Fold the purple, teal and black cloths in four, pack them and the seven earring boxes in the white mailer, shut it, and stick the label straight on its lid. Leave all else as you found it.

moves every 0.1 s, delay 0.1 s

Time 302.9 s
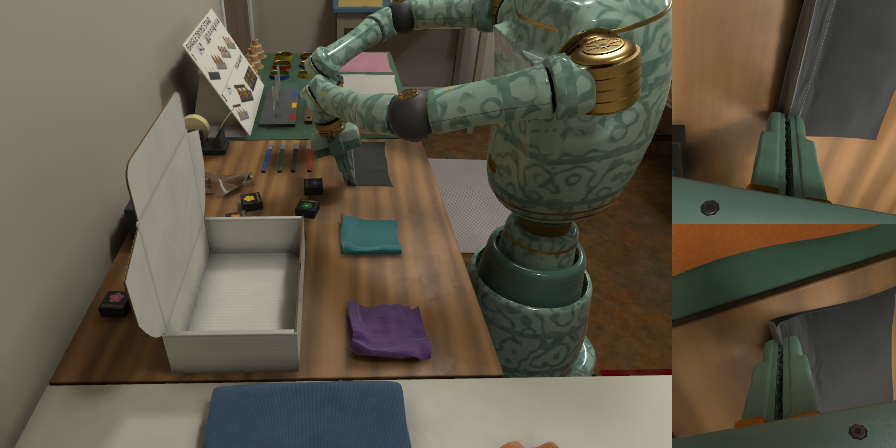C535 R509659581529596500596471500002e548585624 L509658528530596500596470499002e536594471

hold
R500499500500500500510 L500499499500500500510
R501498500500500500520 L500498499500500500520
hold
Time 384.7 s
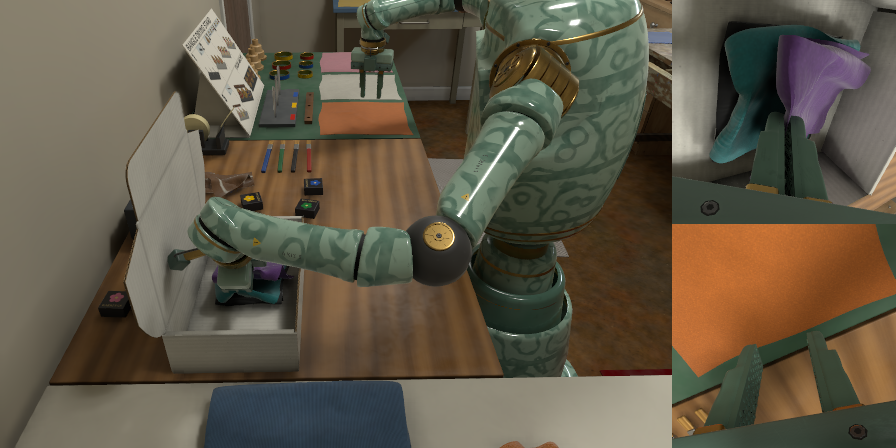C535 R527637606500600500597500478035e592574636 L461648426500583556500444583003e533604384

L500500492
hold
hold
hold
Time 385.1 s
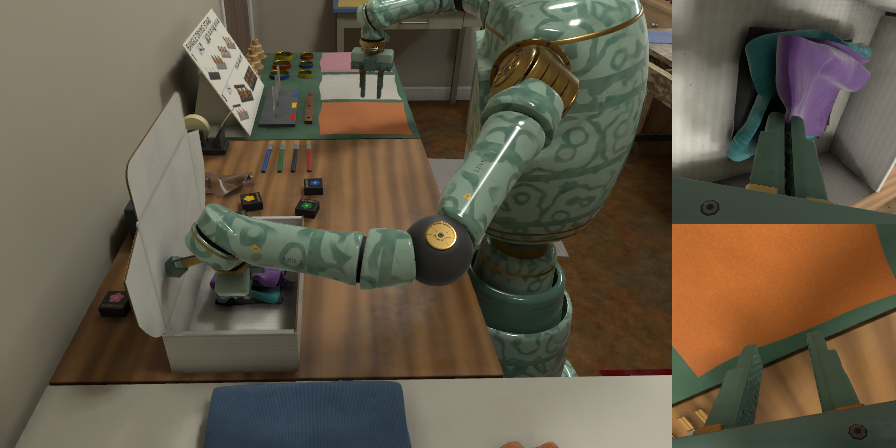C535 R527637606500600500597500478035e592574636 L461648423500583556500444583003e533603383

hold
L501489506495500500500
L501478511490500500500
L500474513488500500500
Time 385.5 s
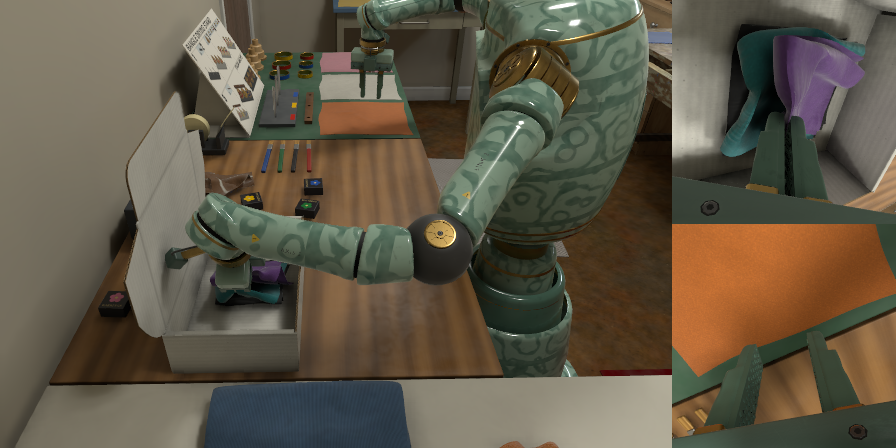C535 R526637606500600500597500478035e592574636 L461646424500584554500446584003e533603383

L500473514489500500500
L500469518488500500500
L500464523487500499500
L501463526486500499500
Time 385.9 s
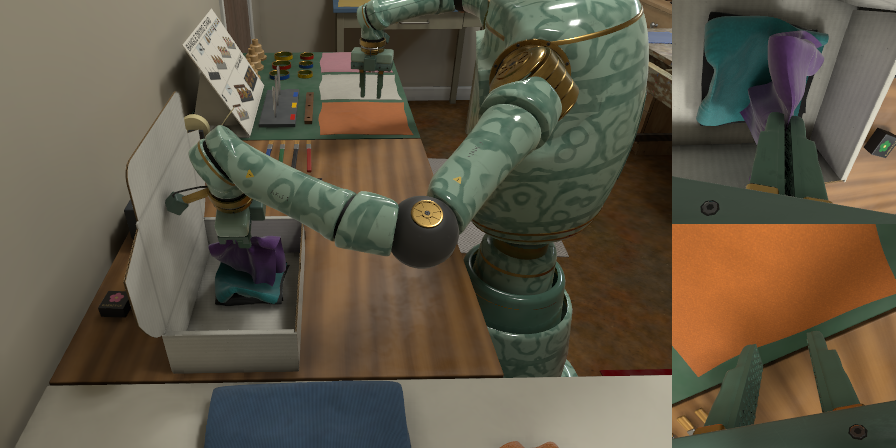C535 R527637606500600500597500478035e592574636 L461632432499594535499465594003e528596384

L500464526486500500500
L500466528486500500500
L500470530487500499500
L500471531487500499500
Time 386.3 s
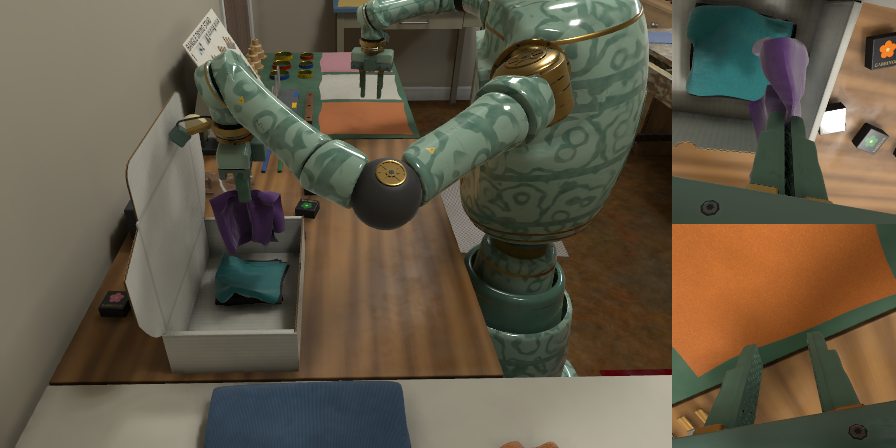C535 R527637606500600500597500478035e592574636 L461619442499599516499484599003e516587392

L501473530488500500500
L501482528493500500500
L501493527498500500500
L500498526e491500519
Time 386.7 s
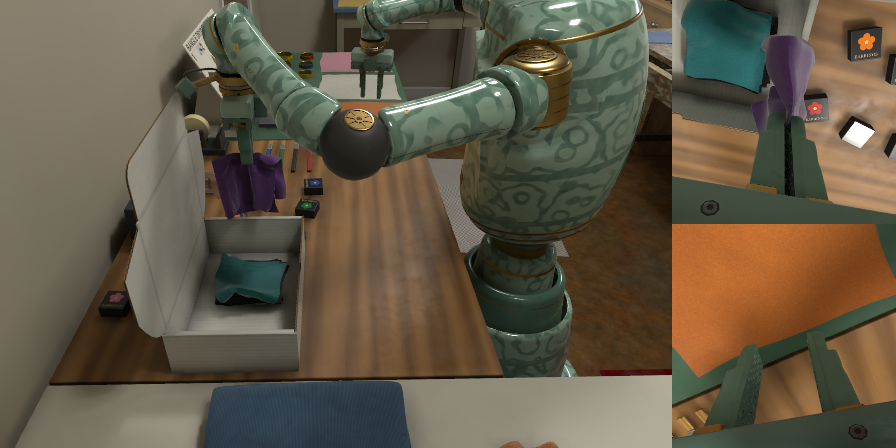C535 R527637606500600500597500478035e592574636 L461608457500600500499500600003e507576404

L500498526e491501520
L501498526e492499519
L501499525e493499518
L501506517
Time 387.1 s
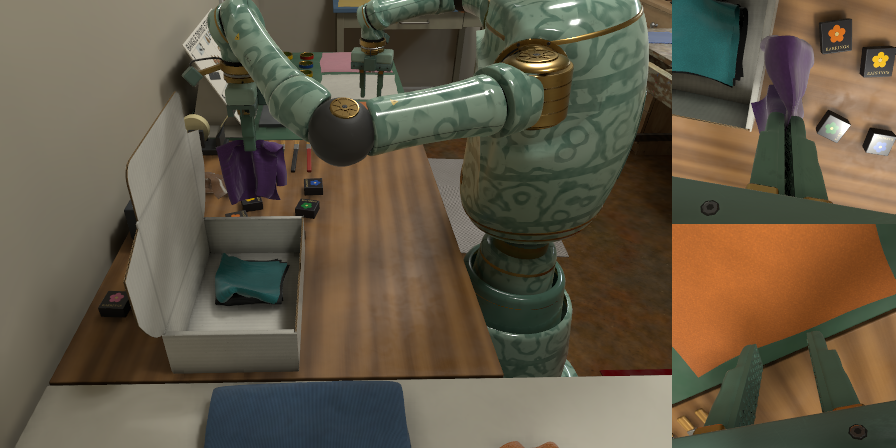C535 R527637606500600500597500478035e592574636 L461607469500600500499500600003e503575412

L500514509
L500517506
L501516505
L501510503
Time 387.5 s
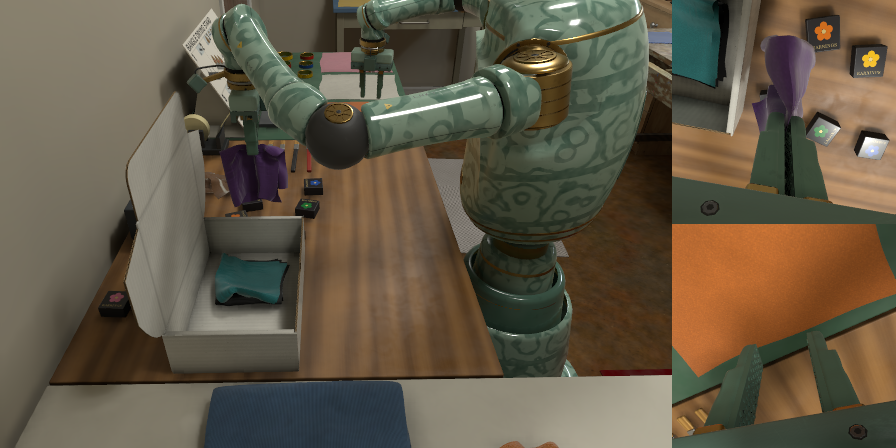C535 R526637606500600500597500478035e592574636 L461613473500600500499500600003e502578417

hold
hold
hold
hold
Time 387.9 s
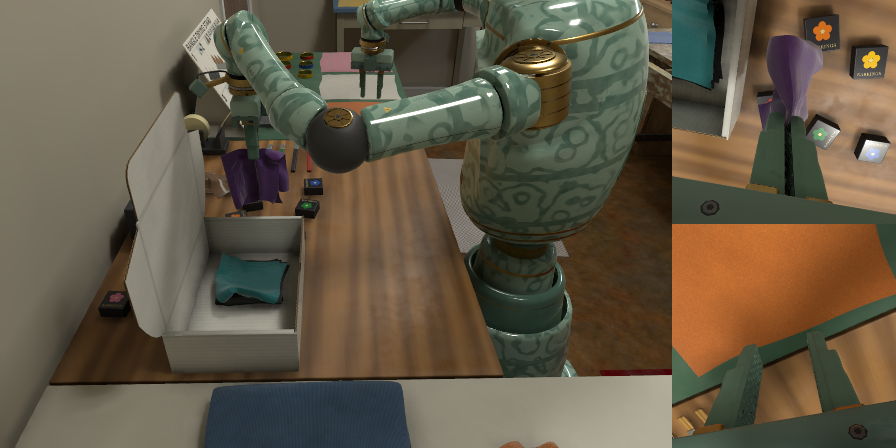C535 R527637606500600500597500478035e592574636 L461615474500600500499500600003e502580417

hold
hold
hold
hold
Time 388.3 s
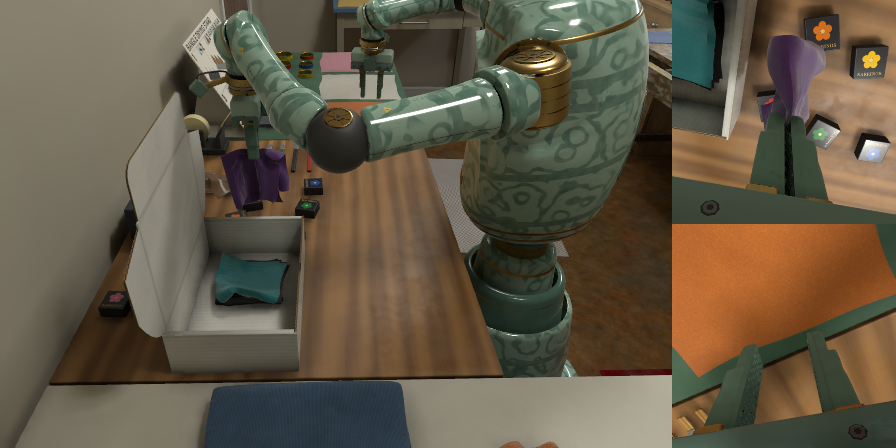C535 R527637606500600500597500478035e592574636 L461615474500600500499500600003e502580417

hold
hold
hold
L501507498501499500500
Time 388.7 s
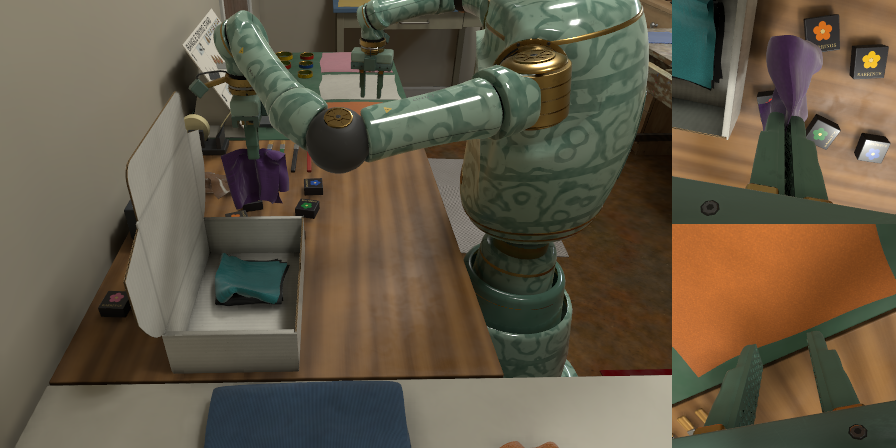C535 R527637606500600500597500478035e592574636 L461615474500600500499500600003e502580417

L501514497501497500500
L500517495502497500500
L500516494503497500500e506518493
L501517488506497500500
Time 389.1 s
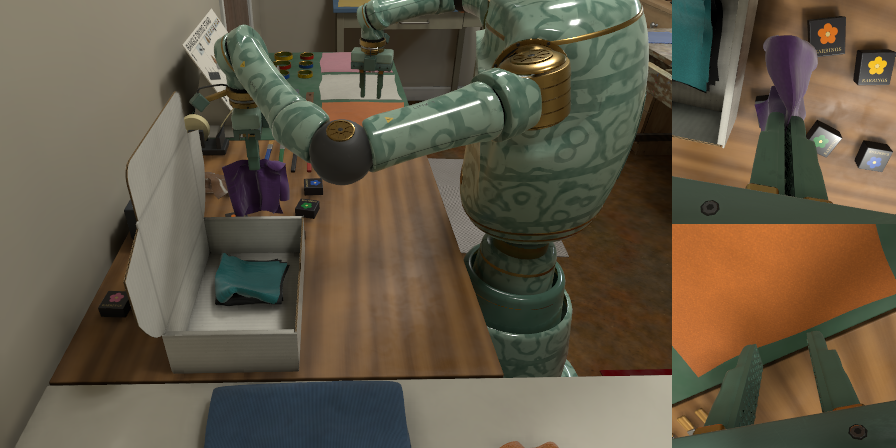C535 R527637606500600500597500478035e592574636 L461621472500600503496497600003e503584415

L501518483509497500500
L500517480510497500500
L500516479511496500500
L501514481511497500500
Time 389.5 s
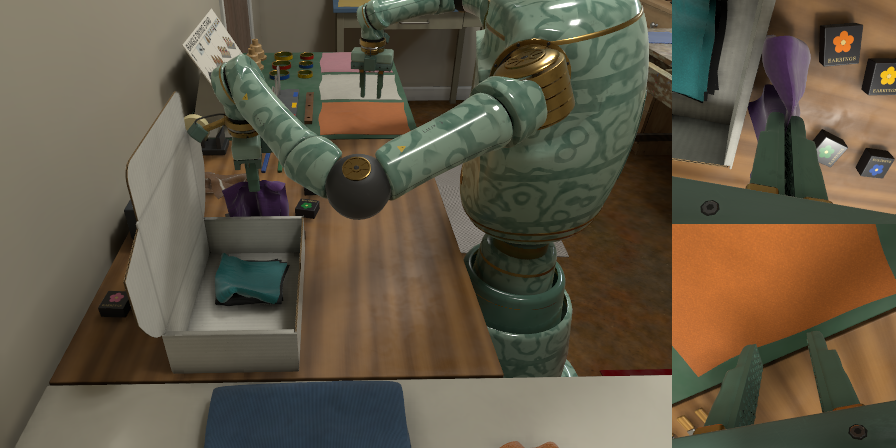C535 R527637606500600500597500478035e592574636 L461629465500599516491484598003e508593407

L501511482510497500500
L500509483509497499500
L500509483509498499500
L501511484509498500500
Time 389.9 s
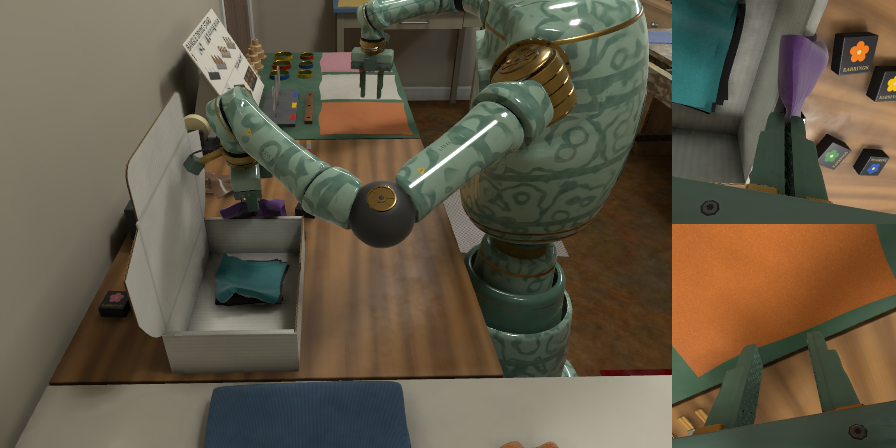C535 R527637606500600500597500478035e592574636 L461634457500595531486469594003e516599398

L501513484509498500500
L500514484509498499500
L500513485508499499500
L500508490505499500500e509508496
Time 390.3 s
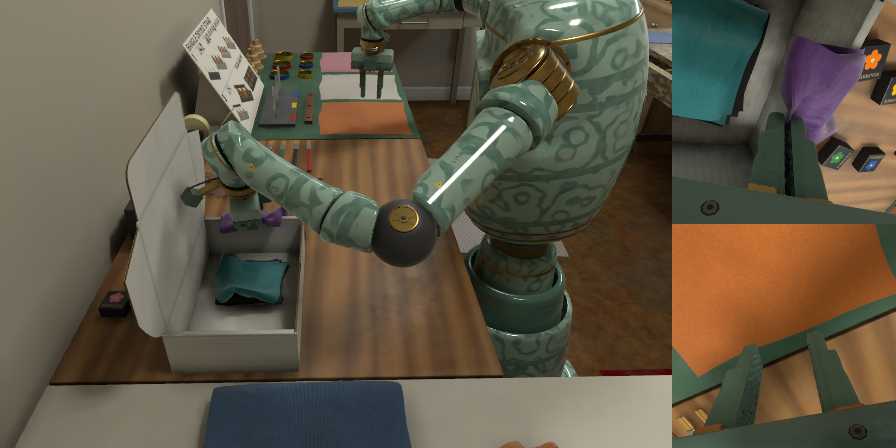C535 R527637606500600500597500478035e592574636 L461639450500590544484457589003e523603392

hold
hold
hold
hold
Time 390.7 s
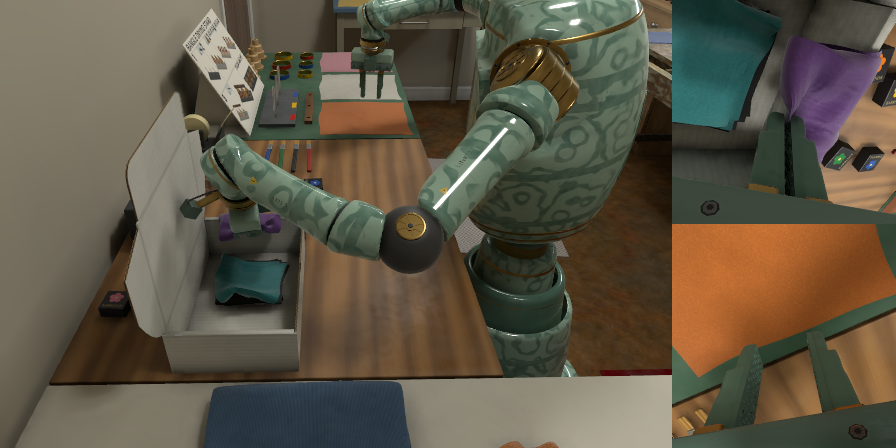C535 R527637606500600500597500478035e592574636 L461641448499589546483454587003e525605391

hold
hold
L501506497502500500500
L501512493504500500500
L501515491505500500500
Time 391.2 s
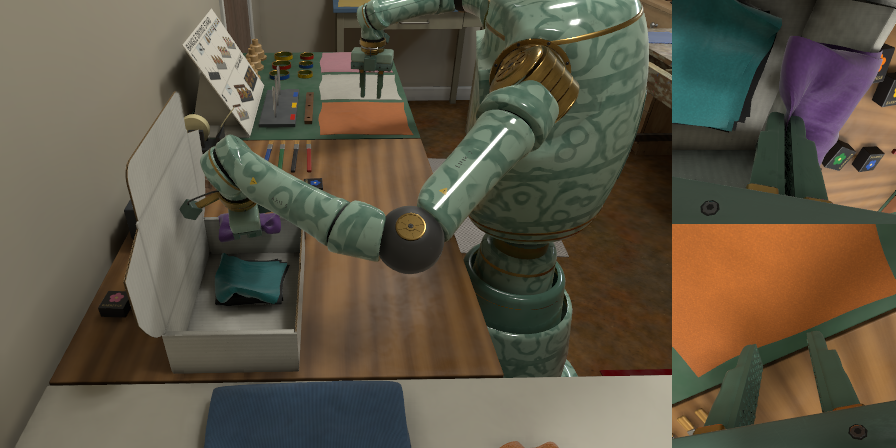C535 R527637606500600500597500478035e592574636 L461642448499588547483453587003e526605391

L500514492505500500500
L500513493505500500500
L501511493504501501500
L501511493
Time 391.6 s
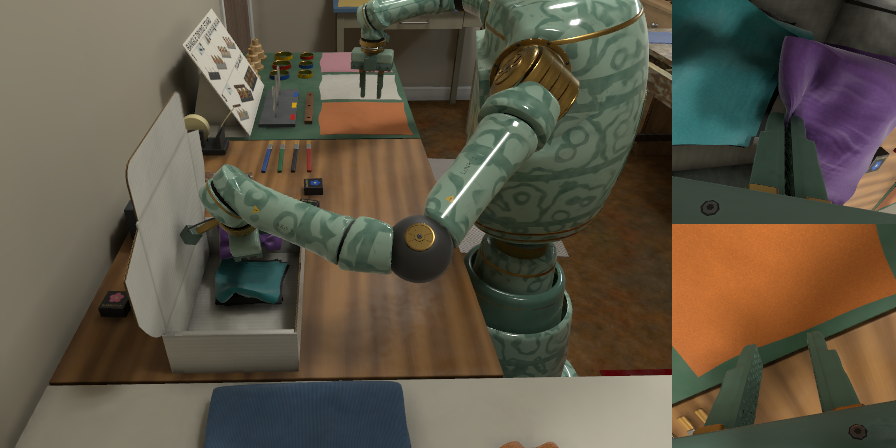C535 R527637606500600500597500478035e592574636 L461648444500584554484447583003e529608390

L500510492502500501500
L500506492
L500502492501501500500
L501500492500502501500
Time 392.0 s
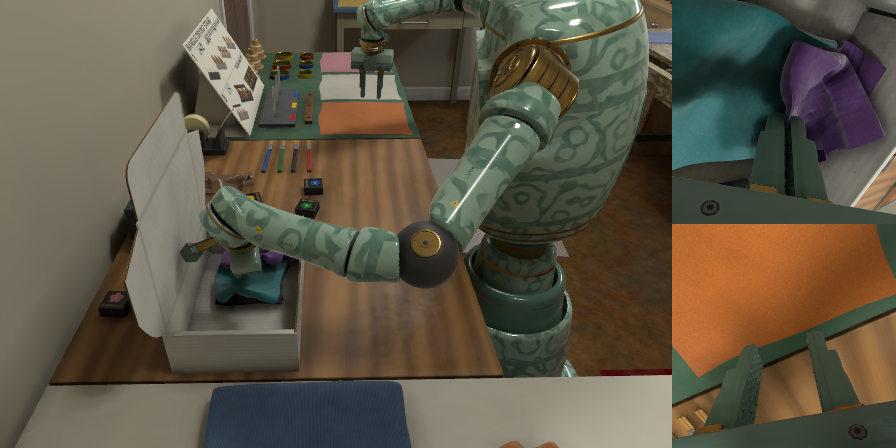C535 R527637606500600500597500478035e592574636 L461652441499582557485444581003e531610389

L501500492
L500500492
L500500491500501501500
L500499490500502501500
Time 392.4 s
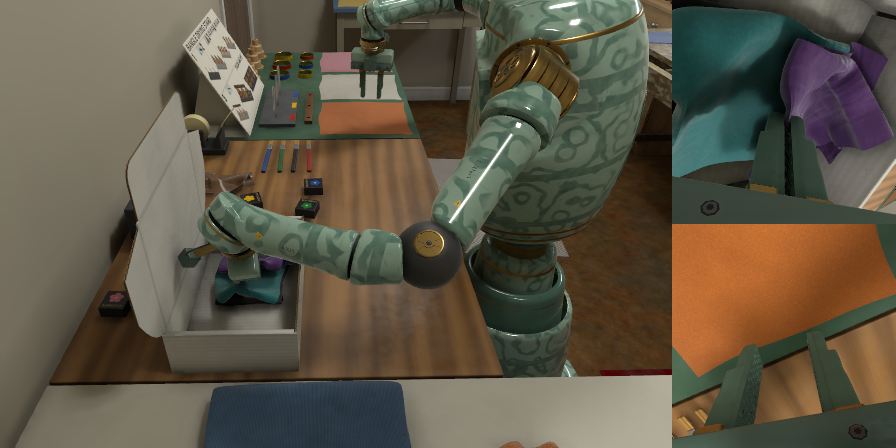C535 R527637606500600500597500478035e592574636 L461653437499582557487444582003e531609388

L501498489500503502500
L501497489500503502500
L501497489500503502500
L500498494
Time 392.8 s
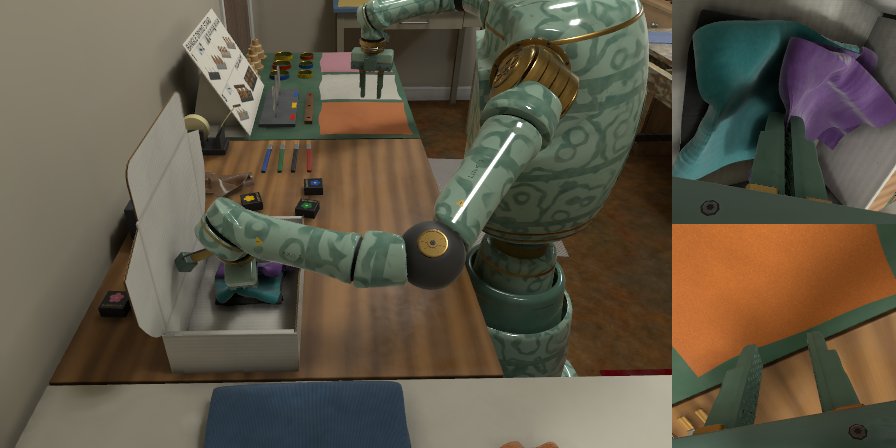C535 R527637606500600500597500478035e592574636 L461652433500583556491444582003e532608387

hold
hold
L500498496500502501500
L500496491500503502500
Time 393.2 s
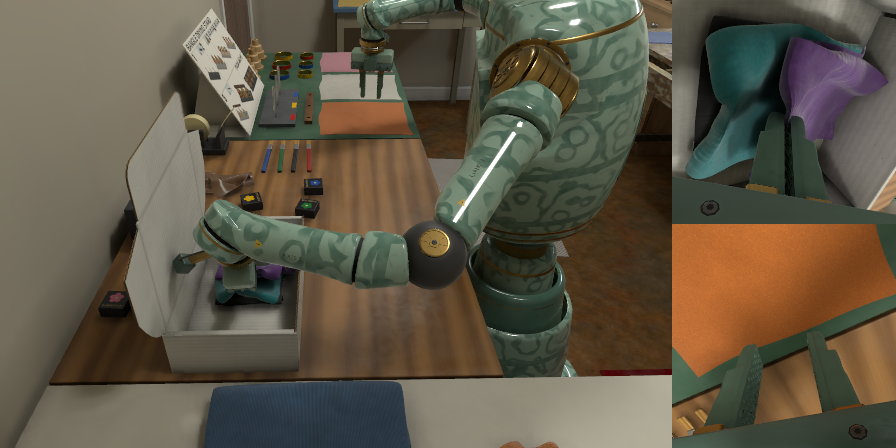C535 R527637606500600500597500478035e592574636 L461652431500583556493444582003e532608386

L500495490500503502500
L501495490500503502500
L501496491500502502500
L501498492500501501500
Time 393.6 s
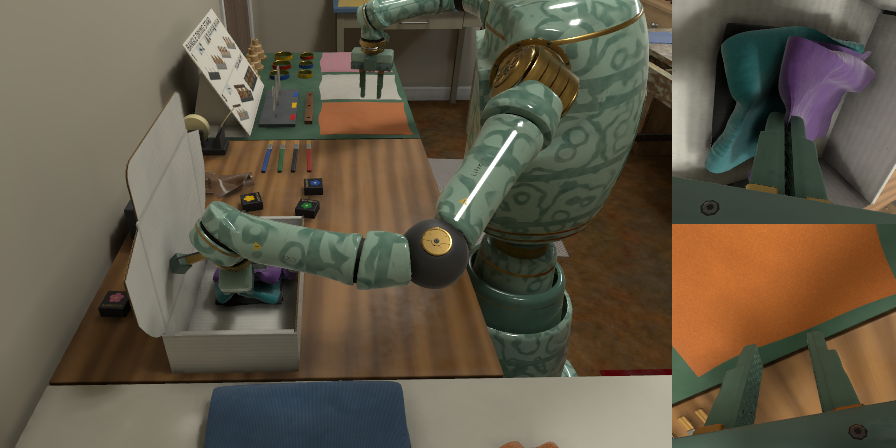C535 R527637606500600500597500478035e592574636 L461650427500583556499444583003e533606385

L500498493500501501500
L500498493
L500498492500501500500
L500498493500501501500
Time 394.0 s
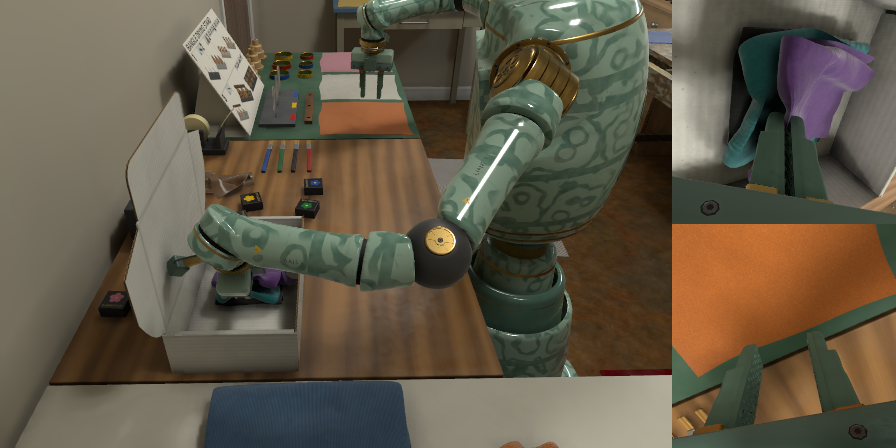C535 R527637606500600500597500478035e592574636 L461649424499583556501444583003e533606384

L500499496500501501500
hold
hold
hold
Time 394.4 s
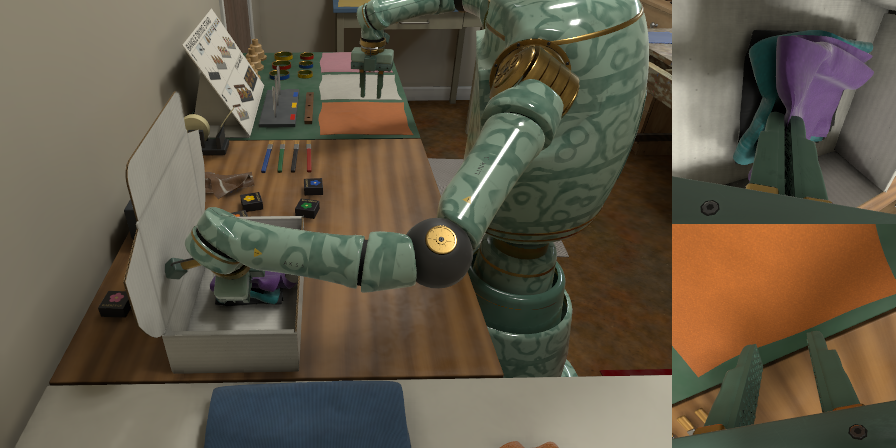C535 R527637606500600500597500478035e592574636 L461649422499583556503444583003e533605384

L501501498501499499500
L501502497502498498510
L500501498502498499507
L500499500501499500517
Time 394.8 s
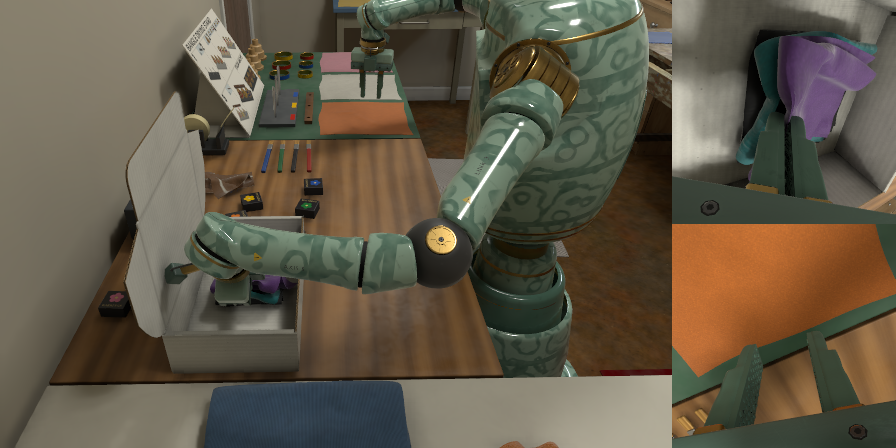C535 R527637606500600500597500478035e592574636 L461650421500582558500442582012e533605384

hold
L501498499499500500512
L500497496495500500500
L500496493490500500500
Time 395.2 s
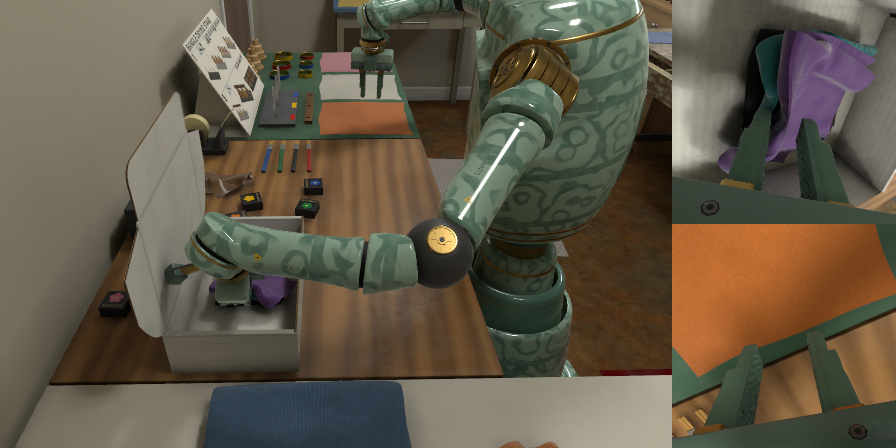C535 R527637606500600500597500478035e592574636 L461649421499582557500443582021e534605384

L501496491488500500500
L501496491488500500503
L500492493485500500500
L500488496482500499500
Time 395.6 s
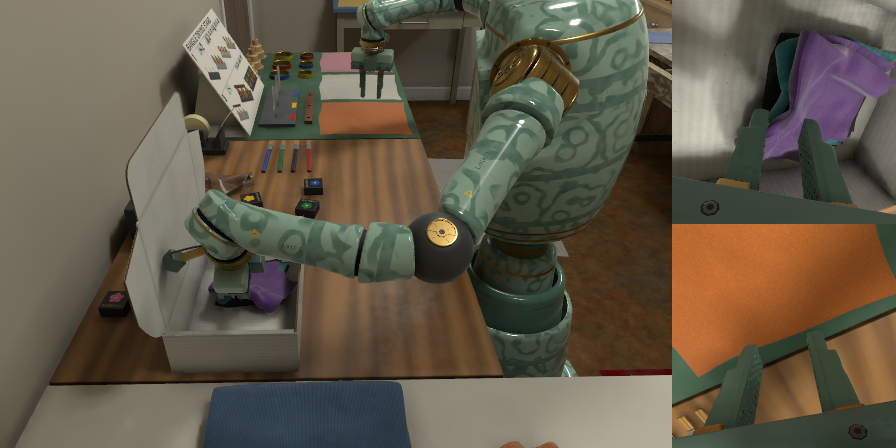C535 R527637606500600500597500478035e592574636 L461648417499591541499459591024e533602383

L500486498481500499500
L501485497481501500504
L501485497481501500500
L502484498483500500504
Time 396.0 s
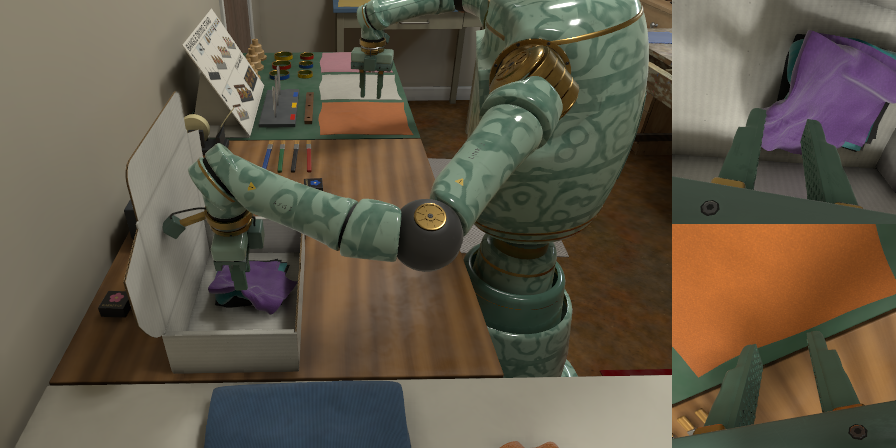C535 R527637606500600500597500478035e592574636 L461642416500599517500483599028e529597383

L511483509490500500500
L522482520496500500504
L528482524
L527483523501500499500
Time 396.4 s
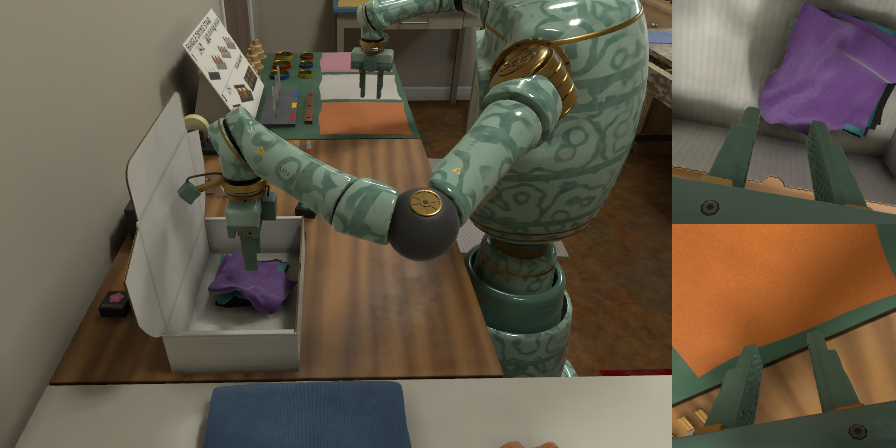C535 R527637606500600500597500478035e592574636 L467634421499600499499501600036e527593383

L516489514
L506497505
hold
hold
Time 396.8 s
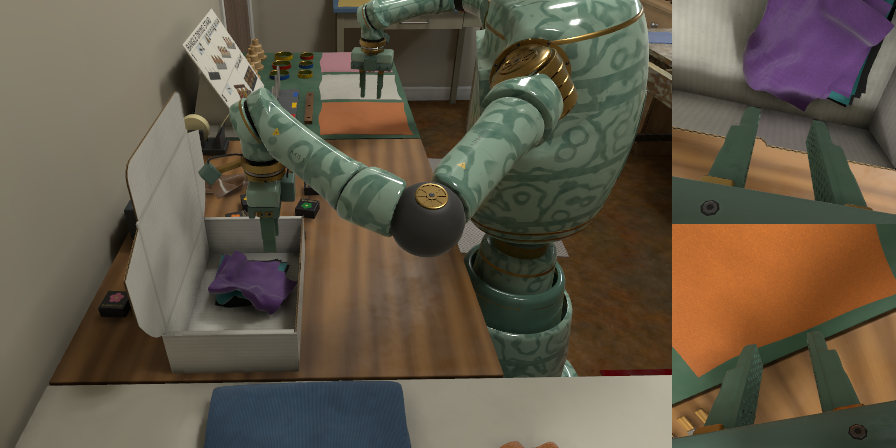C535 R527637606500600500597500478035e592574636 L473631426499600500499500600036e528590381

L504505504500500498488
L508512507500500497476e500509503
L510515508500500497500
L510515507500500497464
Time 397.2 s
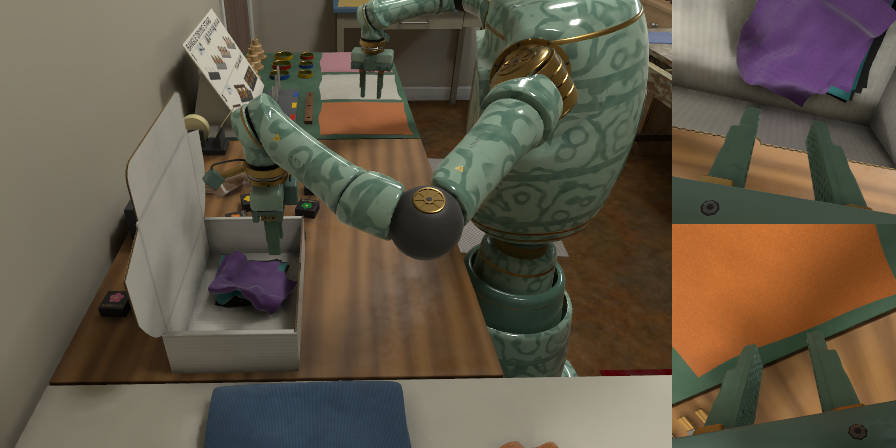C535 R527637606500600500597500478035e592574636 L475634428503600500499500600036e528592382

L511515507500500497500
L510515507500500497500
L506521505
L503527502
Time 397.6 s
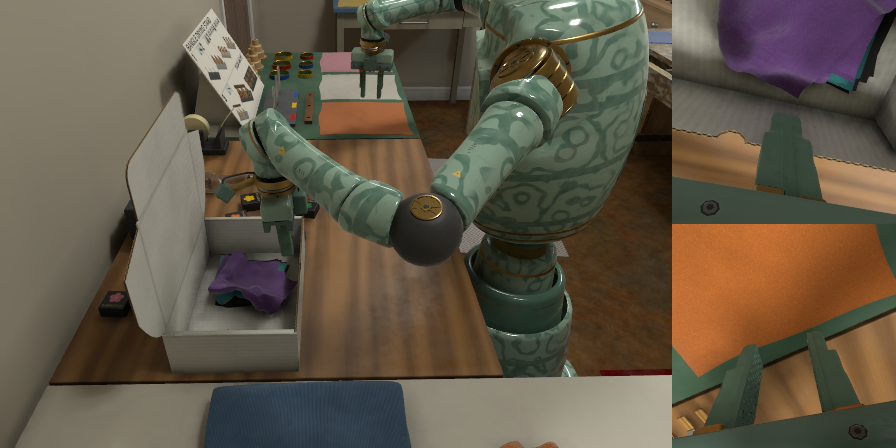C535 R527637606500600500597500478035e592574636 L479641431507600500499501600000e529595382

L503529501
L503528501
L501520501
L500513500
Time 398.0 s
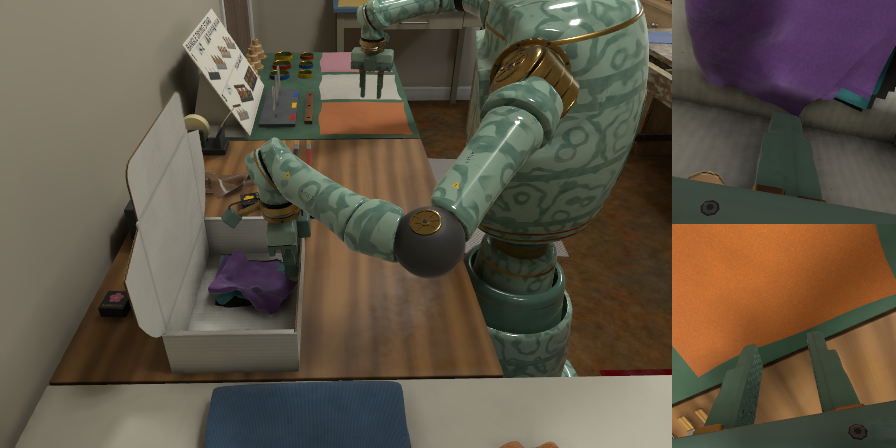C535 R527637606500600500597500478035e592574636 L480654431507600500499501600000e530600384

L500511500
L501510500
hold
hold
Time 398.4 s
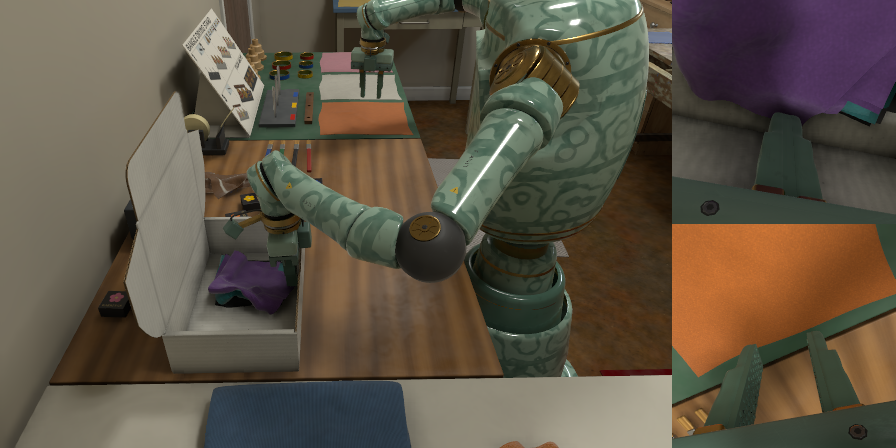C535 R527637606500600500597500478035e592574636 L480659431507600500499500600000e531603384

hold
hold
L500501500
L500502500
L501502500
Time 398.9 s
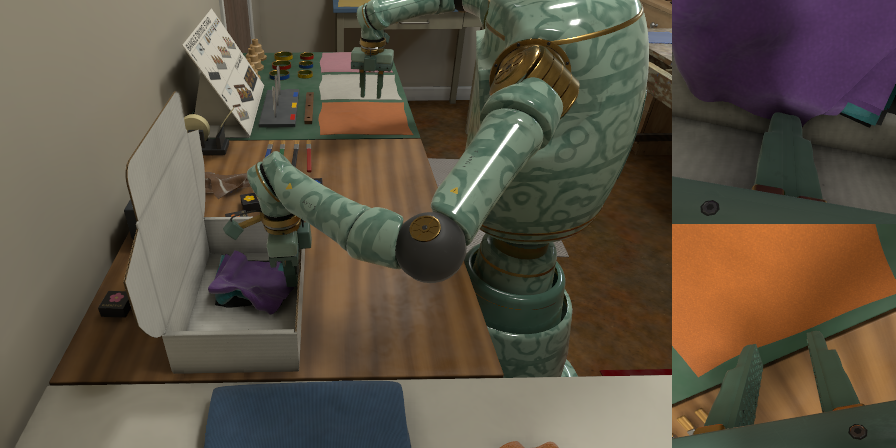C535 R527637606500600500597500478035e592574636 L480659431507600500499500600000e531603385

L501502500
L500502500
L500502500
L500502500
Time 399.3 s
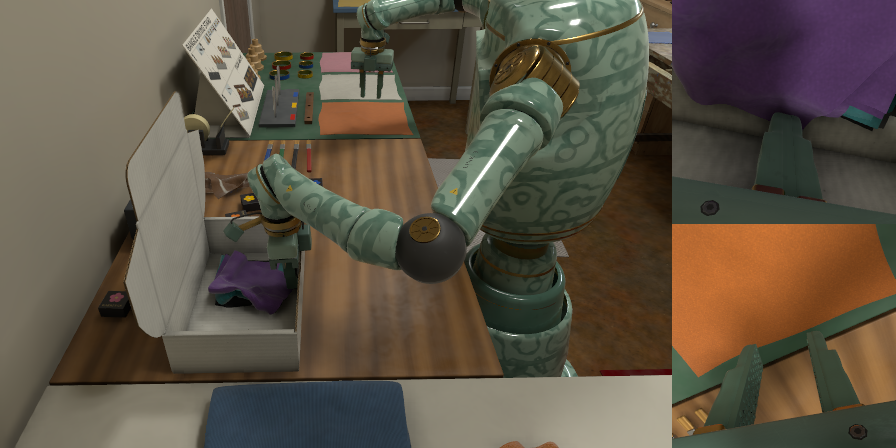C535 R527637606500600500597500478035e592574636 L480660431507600500499500600000e531604385

L501502500
L501502500
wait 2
L500501502
L500501505
